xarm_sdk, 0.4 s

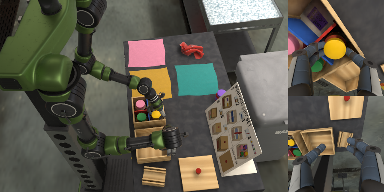R 422 -132 245, 0 0 -100, 16 -99 0, 54, tips 0 -36 145, 12 35 147, -12 35 146. L 341 140 86, 0 0 -100, 81 -58 0, 46, tips 0 30 144, 12 -33 146, -12 -33 146. Base. Camera 429 -766 1566, -9 57 -81, 100 7 -7
right.set_servo_cartesian([422.0, -132.4, 244.9, -179.8, 0.0, 9.2])
right.set_gripper_position(365)
right.move_thumb(0.0, -36.0, 145.0)
right.move_index(11.5, 35.4, 146.5)
right.move_middle(-11.5, 35.0, 146.5)
left.set_servo_cartesian([341.3, 140.4, 85.7, -180.0, 0.0, 54.3])
left.set_gripper_position(308)
left.move_thumb(0.0, 29.8, 144.4)
left.move_index(11.5, -33.3, 146.2)
left.move_middle(-11.5, -32.7, 146.4)
base.move(0.0, 0.0, 0.0)

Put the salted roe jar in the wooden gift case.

right.set_servo_cartesian([421.9, -132.5, 245.0, -179.8, -0.1, 9.2])
right.move_index(11.5, 35.8, 146.5)
right.move_middle(-11.5, 35.3, 146.5)
left.set_servo_cartesian([341.4, 140.0, 85.2, -180.0, -0.1, 54.3])
left.set_gripper_position(333)
left.move_thumb(0.0, 32.7, 144.6)
left.move_index(11.5, -35.4, 146.2)
left.move_middle(-11.5, -34.8, 146.4)
base.move(0.0, 0.3, 0.0)
